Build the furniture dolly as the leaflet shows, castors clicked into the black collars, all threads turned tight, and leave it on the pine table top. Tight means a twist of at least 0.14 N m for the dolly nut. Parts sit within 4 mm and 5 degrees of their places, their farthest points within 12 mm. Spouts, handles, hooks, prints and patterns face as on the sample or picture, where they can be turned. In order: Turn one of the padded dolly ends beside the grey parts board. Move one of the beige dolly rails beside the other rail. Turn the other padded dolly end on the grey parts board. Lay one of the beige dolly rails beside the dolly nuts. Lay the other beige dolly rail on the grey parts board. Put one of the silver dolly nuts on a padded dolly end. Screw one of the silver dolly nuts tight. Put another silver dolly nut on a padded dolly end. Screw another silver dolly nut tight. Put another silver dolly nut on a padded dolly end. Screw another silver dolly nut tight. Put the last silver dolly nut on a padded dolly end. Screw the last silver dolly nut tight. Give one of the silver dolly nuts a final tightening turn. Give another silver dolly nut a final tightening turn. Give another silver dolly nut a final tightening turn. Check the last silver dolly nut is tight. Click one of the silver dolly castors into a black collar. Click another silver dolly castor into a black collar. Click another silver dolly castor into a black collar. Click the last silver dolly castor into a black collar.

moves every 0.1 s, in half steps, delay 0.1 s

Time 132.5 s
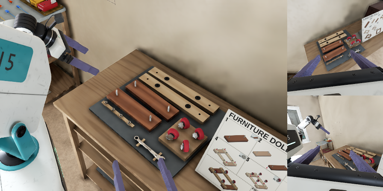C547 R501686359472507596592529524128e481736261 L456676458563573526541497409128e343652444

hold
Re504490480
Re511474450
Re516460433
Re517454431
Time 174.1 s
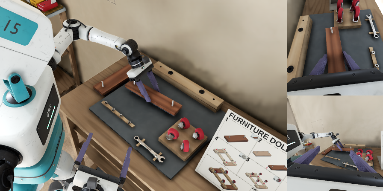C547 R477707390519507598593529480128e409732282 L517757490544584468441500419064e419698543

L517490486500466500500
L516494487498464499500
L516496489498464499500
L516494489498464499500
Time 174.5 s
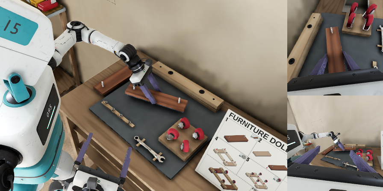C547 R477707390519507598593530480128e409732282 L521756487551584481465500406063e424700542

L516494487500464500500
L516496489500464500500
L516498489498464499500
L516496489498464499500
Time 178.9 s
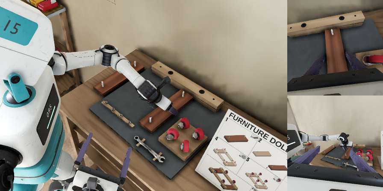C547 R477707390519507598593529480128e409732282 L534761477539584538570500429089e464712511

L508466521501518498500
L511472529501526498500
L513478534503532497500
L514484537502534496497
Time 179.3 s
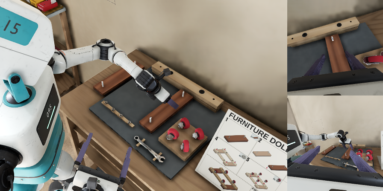C547 R477707390519507598593530480128e409732282 L536754482546583532558500418086e460708518

L514488537502534496500
L514488537502534496497
L514488537502534496500
L514488539502534496497
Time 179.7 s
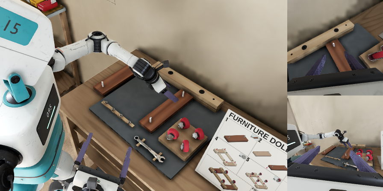C547 R477707390519507598593530480128e409732282 L539751490555581520535500406080e450705528

L512488538502536496500
L513488536500536496497
L513490536499534497500
L511490535499534497497
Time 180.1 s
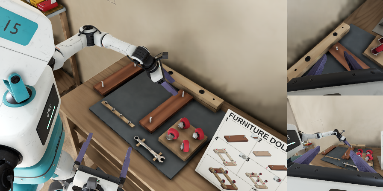C547 R477707390519507598593529480128e409732282 L542749499561579505509500400074e440701535

L511490535500534496500
L510490537500536496497
L510490537500536496500
L510492537500534496500
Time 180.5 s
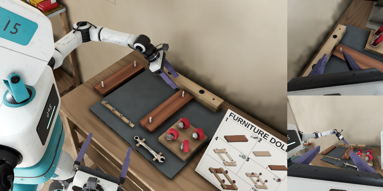C547 R477707390519507598593529480128e409732282 L545746506562578488482499402068e433699539

L510492537500534496500
L511492535500536496500
L509492534500536496500
L509494534500536496500
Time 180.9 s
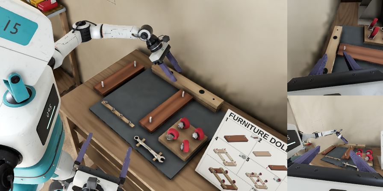C547 R477707390519507598593529480128e409732282 L547744514559575472458499409068e432699539

L507494534499534497500
L506496531499530497500
L506496527499526497500
L503500519501518498500
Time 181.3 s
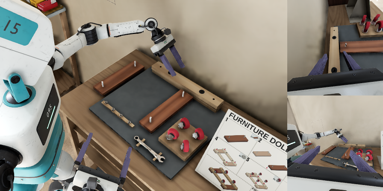C547 R477707390519507598593529480128e409732282 L548743522552574457437499422068e439700536

L502500510501510498500
L501500507
hold
L500500500
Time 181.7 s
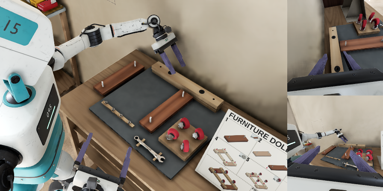C547 R477707390519507598593529480128e409732282 L549743524550573453432500427068e444701533

hold
hold
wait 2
L506504496
L512510488
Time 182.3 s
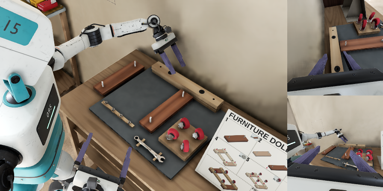C547 R477707390519507598593529480128e409732282 L549743524550573453432500427068e444701533

L523518477
L530524472
L535528469
L535530469
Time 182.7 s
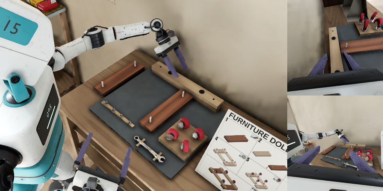C547 R477707390519507598593529480128e409732282 L553747519550573453432500427068e447702530

L526532476
L515534485
L509532495
L503530497
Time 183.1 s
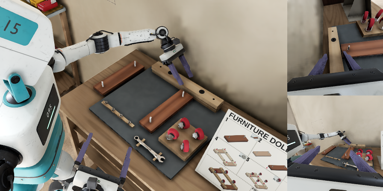C547 R477707390519507598593529480128e409732282 L559754514550573453432500427068e453705526

L500522500
L500512500
L500504500
L500502500500502500500
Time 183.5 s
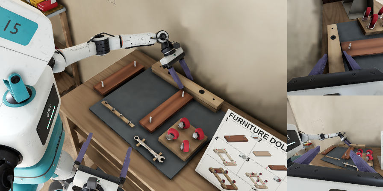C547 R477707390519507598593529480128e409732282 L559758514550573453432500427068e453707524

L500500500500502500492
hold
hold
hold
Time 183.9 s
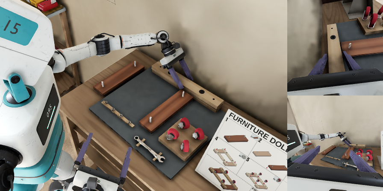C547 R477707390519507598593529480128e409732282 L559759514550573453431500427068e454707524

hold
L500500500500500500492
hold
L500500500500500500492
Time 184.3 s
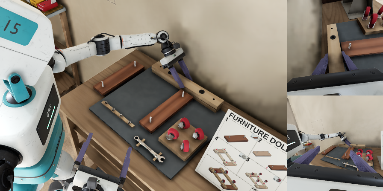C547 R477707390519507598593529480128e409732282 L559759514550573453431500427055e454707524

hold
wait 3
L500494500
L500488500
L498474499
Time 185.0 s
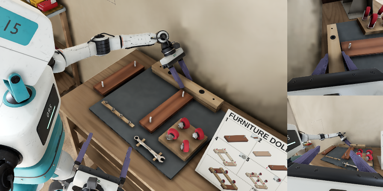C547 R477707390519507598593530480128e409732282 L559758514549573453431500427055e454707524

L493460495
L482446490
L470440483
L462442477
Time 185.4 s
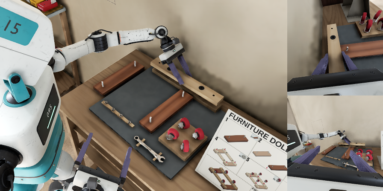C547 R477707390519507598593530480128e409732282 L557749512550573454432500427055e451704527

L459452474e453478534
L467466477
L477480483
L489490491
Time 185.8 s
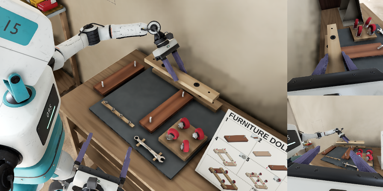C547 R477707390519507598593530480128e409732282 L549740507550573454431500427055e442700534

L496496498
hold
hold
B500500501
B500500509
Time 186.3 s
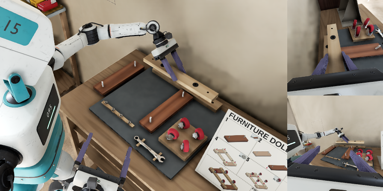C547 R477707390519507598593529480128e409732282 L548740507549573453431500427055e440700535

B500500524
R499500502 L498498504 B500500541
B500500555
L497498503 B500500563
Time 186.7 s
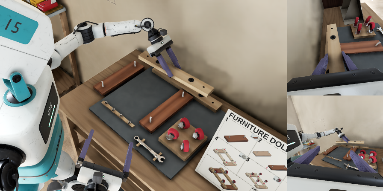C547 R478707396512507599595530486128e417732284 L541740517552573457436500423055e432700538

R499500502 L497498501500498500500 B500500565
B500500563
B500500555
B500500543
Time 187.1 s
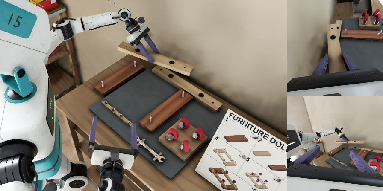C547 R478707414493507599595529505128e441732292 L517740545560573468453500412055e405699544

B500500527
R502500496 L503498497
L504498495500502500500
hold
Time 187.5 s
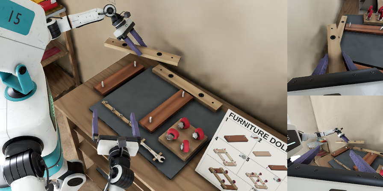C547 R477707422484507598595529514128e451732297 L504740556563573474461500408055e392700545

hold
hold
L497498488500502500500
L491498470500504500500
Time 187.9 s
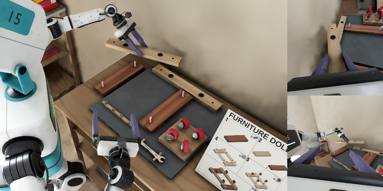C547 R477707421484507598595530513128e451732297 L505740555562573473460500408055e394700545

L486498448501508498500
L479498428499512497500
L473500407498514499500
L469500395498516499500
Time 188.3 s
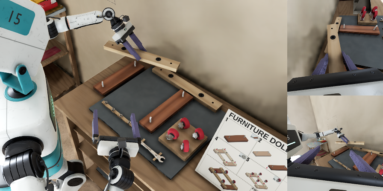C547 R477707421484507598595530513128e451732297 L502740545561573470455500411055e388699546

L467504390498518499500
L467506390498518499500
L467508390498518499500
L467510390498518499500
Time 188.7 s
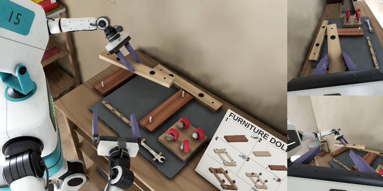C547 R477707421484507598595530513128e451732297 L495741521558572462445500416055e381698546

L469512391498516499500
L470514393498516499500
L472516405498516499500
L476518420498514499500
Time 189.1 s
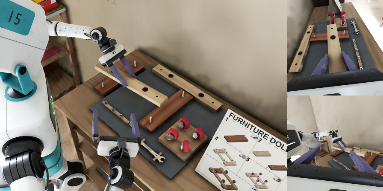C547 R477707421484507598595530513128e451732297 L488744497553572455435500424055e379699546

L484520443498510499500
L489520465498506499500
L494514484
L498508495
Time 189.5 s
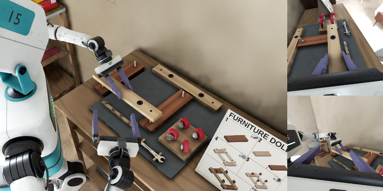C547 R477707421484507598595530513128e451732297 L484749484550571450430500429055e380701546

L500504500
hold
hold
hold
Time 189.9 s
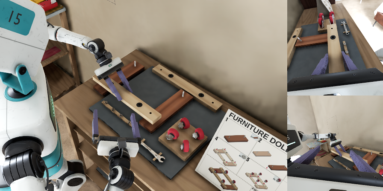C547 R477707421484507598595530513128e451732297 L484750483550571450430500429055e381701546

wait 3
L500500500
L500502500
L500508500
L500512500
L500512500
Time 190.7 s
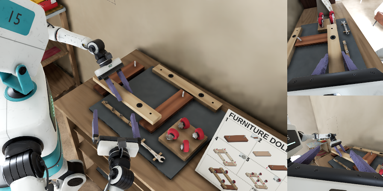C547 R477707421484507598595530513128e451732297 L484751483550571450430500429055e381702546

L500508500
hold
L500500500
hold
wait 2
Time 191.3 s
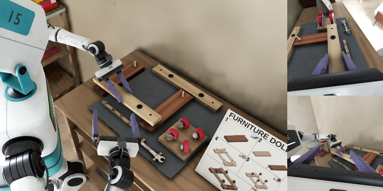C547 R477707421484507598595530513128e451732297 L484753484550571450430500429055e381702546

L500502500
L500508500
L498516499
L498520499
L499520502e500500500
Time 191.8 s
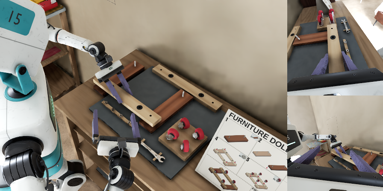C547 R477707421484507598595530513128e451732297 L484755483550571450430500429055e381703545

L499520502e502496501
L500512500
L500506500
hold
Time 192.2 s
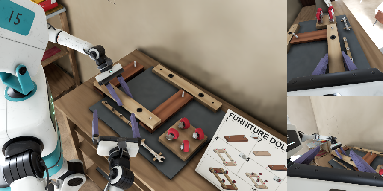C547 R477707421484507598595530513128e451732297 L484760484550571450430500429055e381703545

hold
hold
L500500500500500500511
hold
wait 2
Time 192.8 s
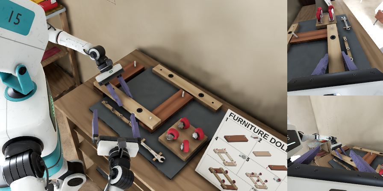C547 R477707421484507598595529513128e451732297 L484760484550571450430500429063e381703545

hold
hold
L500492500
L500482500
L500464500
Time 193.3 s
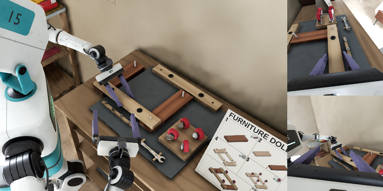C547 R477707421484507598595530513128e451732297 L484759484550571450430500429066e381703545

L498450499
L500438500
L500438500
L500450500
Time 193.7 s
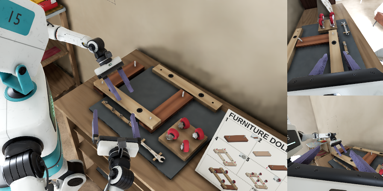C547 R477707421484507598595529513128e451732297 L484747484550571450430500429066e381700546

L500466500
L500484500
hold
hold
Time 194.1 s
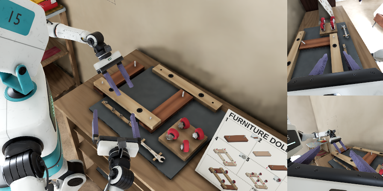C547 R477707421484507598595530513128e451732297 L484741484550571450430500429066e381699546

L500500500
hold
B500500496
B500500484
B500500467
R501500498 L502500496 B500500451
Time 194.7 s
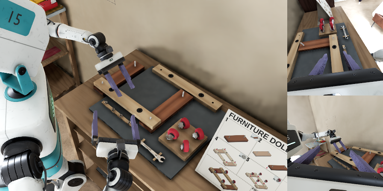C547 R478707419487507599595529510128e449732296 L486741481549571449427500431066e383699546

B500500441
R501500498 B500500435
L500500500 B500500435
B500500441
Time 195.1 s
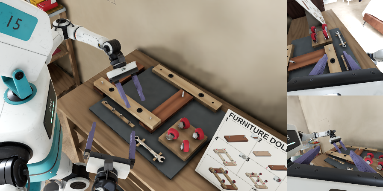C547 R478707402506507600595529493128e429732287 L498741461538571441416500446066e407699545

B500500451
B500500465
R499500502 L499500502 B500500482
hold
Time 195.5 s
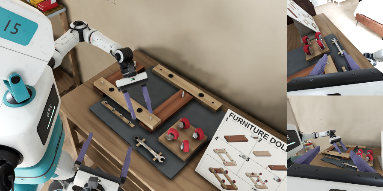C547 R477707390519507598593529480128e410732282 L504741446530571436410500457066e428699540

L498500504
L499500502
hold
hold
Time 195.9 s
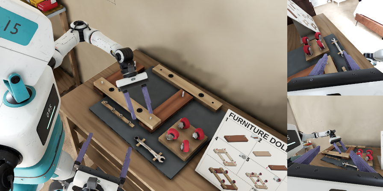C547 R477707390519507598593529480128e409732282 L504741446530571436410500457066e429699540

L504500511500498500497
L511500524
L521500542500494500500
L529500558500492500500
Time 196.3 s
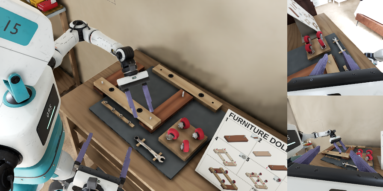C547 R477707390519507598593529480128e409732282 L506741450531571436410500456063e428698541

L536500577502490501500
L544504589502488501500
L546506594502488501500
L545506596502488501500
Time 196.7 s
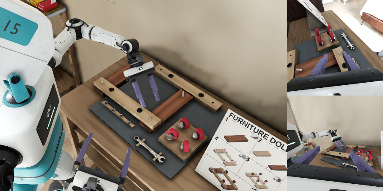C547 R477707390519507598593529480128e409732282 L514742467535571440414500449063e424697542

L547506597502486501500
L547508597502486501500
L545510596502486501500
L545512596503486499500
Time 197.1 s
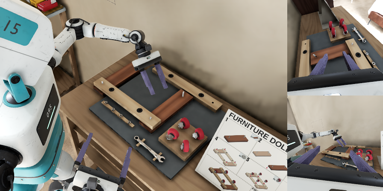C547 R477707390519507598593529480128e409732282 L525743488540572444419499441063e424697542

L546512594503488499500
L546512594502488501500
L546514594502486501500
L544514593503486499500
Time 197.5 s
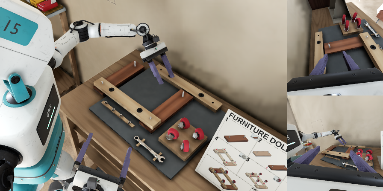C547 R477707390519507598593530480128e409732282 L535746509545573448425499434063e428699540

L540512583503488499500e539504484
L534512567502490501500
L523508547502492501500
L515506531
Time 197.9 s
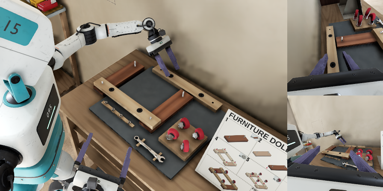C547 R477707390519507598593530480128e409732282 L543749525549573452430500428063e437701537

L508502517
L503502503500498500500
hold
hold
